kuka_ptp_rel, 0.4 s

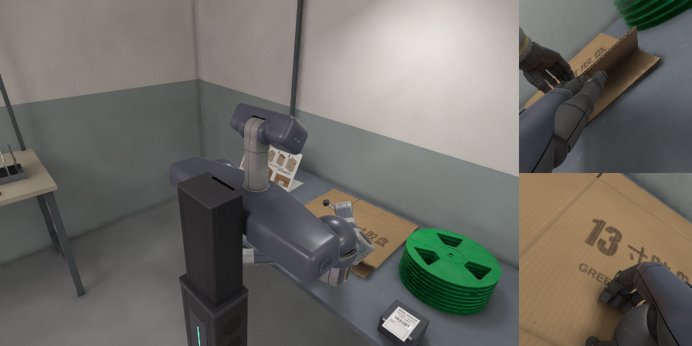R joints -16 64 -59 23 35 -49 48, 660 76 34, -11 14 -98, 99 -1 -11, 45, tips 15 18 124, 21 76 125, 4 80 126, -12 76 121, -28 78 110. L joints -18 -3 -21 95 -37 -48 46, 448 2 12, 30 -4 -95, -94 12 -31, 29, tips 56 -104 74, 27 -144 97, 4 -153 100, -17 -147 94, -40 -123 85. Torso joints 523. Base. Camera -466 -520 996, 62 63 -46, 72 -69 2

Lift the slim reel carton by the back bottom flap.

R: PTP_REL {A1 0.21, A2 -0.12, A3 -0.13, A4 0.55, A5 -0.20, A6 -0.22, A7 0.30}
R: GRIP(43.1)
R: SET_middle({middle_x 0.2, middle_y -2.6, middle_z 0.1})
L: PTP_REL {A1 1.52, A2 -0.87, A3 1.98, A4 2.94, A5 11.16, A6 -5.86, A7 -11.16}
L: GRIP(34.7)
L: SET_middle({middle_x -0.7, middle_y -0.8, middle_z -1.6})
L: SET_ring({ring_x 0.0, ring_y -1.4, ring_z 1.0})
